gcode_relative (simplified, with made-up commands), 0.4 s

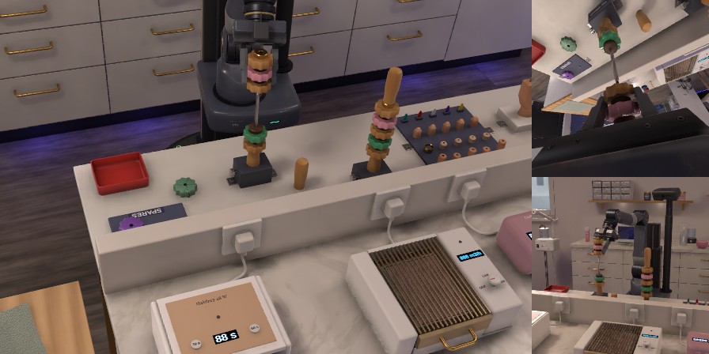R 561 -70 289, 63 -9 -77, 14 99 -1, 51. Camera 1756 -375 1138, -71 20 -68, 21 97 7

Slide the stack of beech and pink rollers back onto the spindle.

G91 G1 X-0.7 Y0.6 Z-20.5 A0.0 B0.0 C0.0 S41.1
